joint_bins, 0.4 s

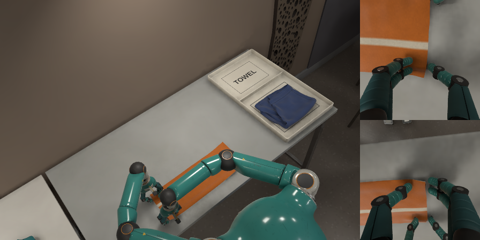R joints 120 1 -79 67 84 -85 2, 412 224 818, 10 0 -99, 0 100 0, 32, tips 0 -25 145, 12 24 146, -12 24 146. L joints 98 65 -70 85 -79 88 132, 543 229 820, -16 -12 -98, -2 99 -12, 30, tips 0 24 145, 12 -22 146, -12 -23 146. Torso joints 384. Base. Camera -245 495 2367, 55 -32 -77, -57 -82 -7

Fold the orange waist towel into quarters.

127 128 127 128 127 129 128 15 128 142 123 128 118 125 128 118 126 128 128 128 128 128 128 128 11 128 115 123 128 139 125 128 139 124 128 128 128 128
